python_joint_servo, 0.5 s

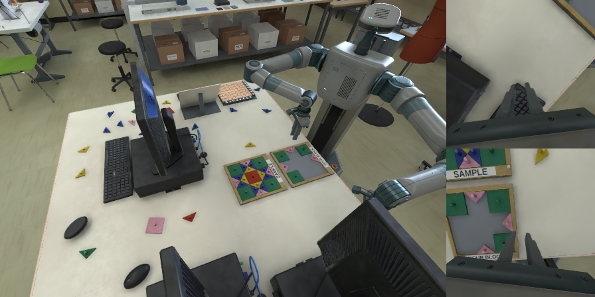R joints 90 19 -95 123 -94 86 -42, 440 -9 86, 1 1 -100, -55 -84 -1, 26. L joints 87 56 -89 79 89 -88 -43, 661 478 90, 0 0 -100, -91 -41 0, 26. Torso joints 591. Base. Camera 1306 369 959, -42 -50 -76, -77 64 0
right.servo_j([1.566, 0.326, -1.653, 2.152, -1.638, 1.499, -0.732])
right.gripper.move(0.026)
left.servo_j([1.514, 0.983, -1.545, 1.383, 1.545, -1.542, -0.744])
left.gripper.move(0.026)
torso.move(0.591)
base.move(0.000, 0.000, 0.000)

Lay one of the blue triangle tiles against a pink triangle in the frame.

right.servo_j([1.583, 0.698, -1.671, 2.273, -1.635, 1.496, -1.003])
left.servo_j([1.516, 0.983, -1.544, 1.383, 1.546, -1.545, -0.745])
torso.move(0.589)
